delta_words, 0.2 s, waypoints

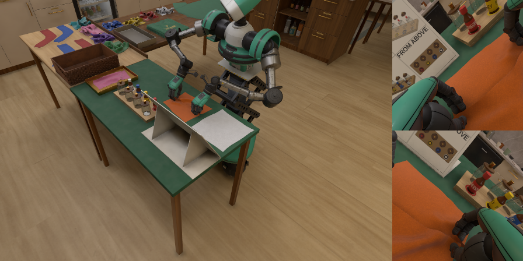R -110 959 1309, -1 100 -1, -70 -1 -71, 12, tips 16 40 121, 23 70 124, 6 64 123, -10 40 59, -21 40 54. L 25 957 1165, -1 100 0, 84 1 55, 8, tips 15 -34 124, 24 -56 125, 6 -58 125, -10 -40 65, -21 -40 58. Base. Camera 1792, 1 69 72, 100 -2 0

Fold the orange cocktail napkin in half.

R right 1 down 4 away 1 tipaway 1 open 4t499496502i500498501m500501501r500502499l500501499 L down 1 open 1t500501500i500500500m500500499r500500500l501500499 B500500500
